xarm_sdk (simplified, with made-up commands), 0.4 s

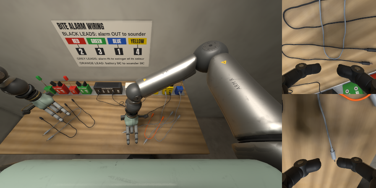R 341 72 63, -8 15 -99, -98 -20 5, 24, tips 0 -22 129, 23 102 129, 0 20 131, -23 101 131. L 428 521 127, 8 -13 -99, 64 77 -5, 24, tips 0 22 129, 23 -101 131, 0 -20 131, -23 -102 130. Base. Head 0 52. Camera 130 4 662, 62 0 -79, 0 -100 0
right.set_servo_cartesian([340.9, 72.5, 62.9, 177.0, 9.4, -78.8])
right.set_gripper_position(162)
right.move_thumb(0.0, -21.9, 129.0)
right.move_index(23.0, 102.2, 129.2)
right.move_middle(0.0, 19.8, 130.5)
right.move_ring(-23.0, 100.7, 130.9)
left.set_servo_cartesian([427.8, 520.9, 127.1, -177.0, 8.3, 140.7])
left.set_gripper_position(165)
left.move_thumb(0.0, 21.9, 129.2)
left.move_index(23.0, -100.6, 131.0)
left.move_middle(0.0, -20.3, 130.8)
left.move_ring(-23.0, -101.6, 130.2)
base.move(0.0, 0.0, 0.0)
head.move(-0.1, 51.7)

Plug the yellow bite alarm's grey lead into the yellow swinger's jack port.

right.set_servo_cartesian([329.0, 85.6, 36.0, 176.9, 10.0, -74.1])
right.set_gripper_position(160)
right.move_thumb(0.0, -22.2, 128.8)
right.move_index(23.0, 102.3, 129.1)
right.move_middle(0.0, 20.1, 130.7)
right.move_ring(-23.0, 103.2, 129.1)
left.set_servo_cartesian([427.9, 520.4, 127.3, -177.0, 8.3, 140.7])
left.set_gripper_position(164)
left.move_thumb(0.0, 21.8, 129.3)
left.move_index(23.0, -103.7, 127.9)
left.move_middle(0.0, -20.2, 130.9)
left.move_ring(-23.0, -102.9, 129.3)
base.move(0.1, 0.0, 0.0)
head.move(-0.2, 51.8)
